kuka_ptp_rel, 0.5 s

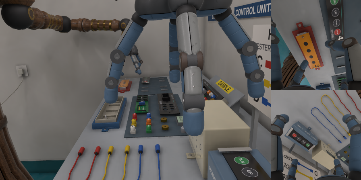R joints 58 95 -83 93 95 -96 -55, 712 -392 253, 0 0 -100, 0 100 0, 195, tips 0 -110 179, 109 0 179, 0 109 179, -109 0 179. L joints 93 86 -96 108 84 -85 -135, 507 622 86, 0 0 -100, 87 50 0, 80, tips 0 50 179, 142 0 161, 0 -49 179, -146 0 157. Torso joints 268. Base. Camera 676 -718 351, -10 96 -28, 99 8 -7

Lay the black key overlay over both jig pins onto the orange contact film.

L: PTP_REL {A1 -3.13, A2 -1.13, A3 1.63, A4 -5.33, A5 -0.33, A6 -1.60, A7 43.44}
L: GRIP(79.8)
L: SET_index({index_x 0.3, index_y 0.0, index_z 0.0})
